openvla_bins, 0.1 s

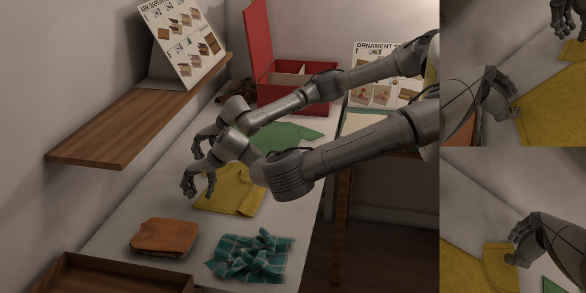R -48 46 1798, 1 89 46, -94 -15 32, 32, tips 15 26 134, 25 75 135, 7 75 135, -11 76 131. L -60 148 1596, 1 89 45, 93 15 -32, 32, tips 15 -26 134, 25 -75 136, 7 -75 135, -11 -76 131. Base. Camera 888, -4 -89 -45

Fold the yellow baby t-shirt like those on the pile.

128 132 130 128 128 128 79 128 128 128 128 128 128 128 128 128 128 128 128 128 132 131 128 128 128 79 128 128 128 128 128 128 128 128 128 128 128 128 128 128 128
